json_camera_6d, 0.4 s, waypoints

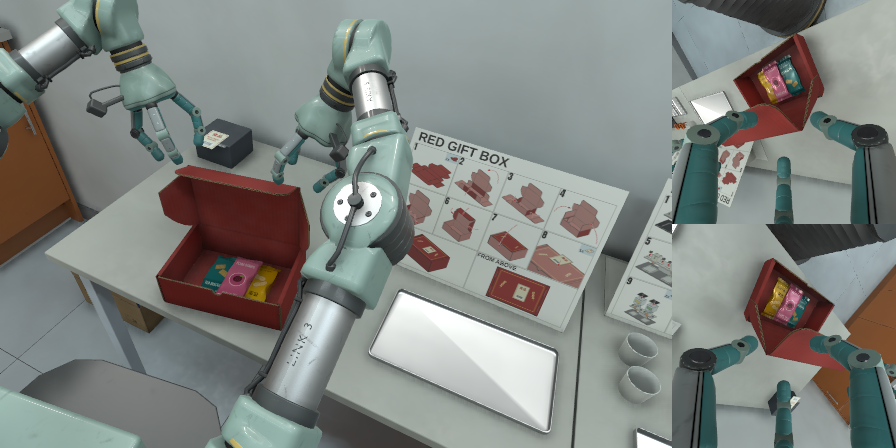R -67 -89 780, -44 68 58, -87 -49 -9, 67, tips 0 -42 147, 36 21 147, -36 21 147. L -288 -135 811, 28 83 48, -93 12 34, 68, tips 0 42 147, 36 -21 147, -36 -21 147. Base. Camera 746, 6 -74 -67
{"right": {"position": [-0.067, -0.089, 0.780], "rotation": [-0.226, 0.545, -0.807, -0.867, -0.490, -0.089], "gripper": 0.067, "thumb": [0.000, -0.042, 0.147], "index": [0.036, 0.021, 0.147], "middle": [-0.036, 0.021, 0.147]}, "left": {"position": [-0.288, -0.135, 0.811], "rotation": [-0.228, 0.547, -0.805, -0.932, 0.116, 0.343], "gripper": 0.068, "thumb": [0.000, 0.042, 0.147], "index": [0.036, -0.021, 0.147], "middle": [-0.036, -0.021, 0.147]}, "base": [0.000, 0.000, 0.000]}

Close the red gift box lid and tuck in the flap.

{"right": {"position": [-0.069, -0.070, 0.793], "rotation": [-0.224, 0.534, -0.815, -0.866, -0.493, -0.085], "gripper": 0.067, "thumb": [0.000, -0.042, 0.147], "index": [0.036, 0.021, 0.147], "middle": [-0.037, 0.021, 0.147]}, "left": {"position": [-0.290, -0.117, 0.825], "rotation": [-0.227, 0.536, -0.813, -0.933, 0.119, 0.339], "gripper": 0.068, "thumb": [0.000, 0.042, 0.147], "index": [0.037, -0.021, 0.147], "middle": [-0.037, -0.021, 0.147]}, "base": [0.000, 0.000, 0.000]}
